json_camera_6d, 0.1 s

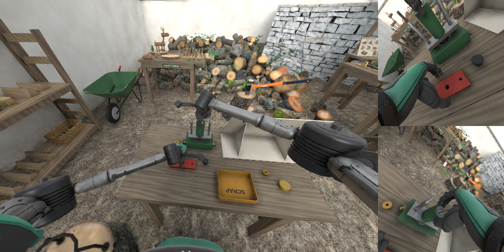R 61 -18 670, 5 74 67, 11 -67 73, 37, tips 16 22 124, 24 73 125, 7 74 125, -10 40 60, -21 39 54. L -34 177 656, 0 75 67, -10 66 -74, 67, tips 15 -6 124, 24 -88 126, 7 -88 126, -10 -40 66, -22 -39 59. Base. Head 5 40. Camera 611, 0 -74 -67
{"right": {"position": [0.061, -0.018, 0.670], "rotation": [-0.993, -0.034, 0.116, 0.108, -0.671, 0.733], "gripper": 0.037, "thumb": [0.016, 0.022, 0.124], "index": [0.024, 0.073, 0.125], "middle": [0.007, 0.074, 0.125], "ring": [-0.010, 0.040, 0.060], "little": [-0.021, 0.039, 0.054]}, "left": {"position": [-0.034, 0.177, 0.656], "rotation": [0.995, 0.068, -0.076, -0.102, 0.663, -0.741], "gripper": 0.067, "thumb": [0.015, -0.006, 0.124], "index": [0.024, -0.088, 0.126], "middle": [0.007, -0.088, 0.126], "ring": [-0.010, -0.040, 0.066], "little": [-0.022, -0.039, 0.059]}, "base": [0.000, 0.000, 0.000], "head": [0.089, 0.696]}

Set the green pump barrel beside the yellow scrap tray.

{"right": {"position": [0.061, -0.018, 0.670], "rotation": [-0.993, -0.033, 0.115, 0.107, -0.672, 0.733], "gripper": 0.022, "thumb": [0.020, 0.062, 0.108], "index": [0.021, 0.051, 0.118], "middle": [0.006, 0.052, 0.117], "ring": [-0.010, 0.040, 0.058], "little": [-0.021, 0.039, 0.053]}, "left": {"position": [-0.034, 0.164, 0.644], "rotation": [0.995, 0.069, -0.077, -0.103, 0.662, -0.742], "gripper": 0.067, "thumb": [0.015, -0.006, 0.124], "index": [0.024, -0.088, 0.126], "middle": [0.007, -0.088, 0.126], "ring": [-0.010, -0.040, 0.065], "little": [-0.021, -0.039, 0.059]}, "base": [0.000, 0.000, 0.000], "head": [0.091, 0.696]}
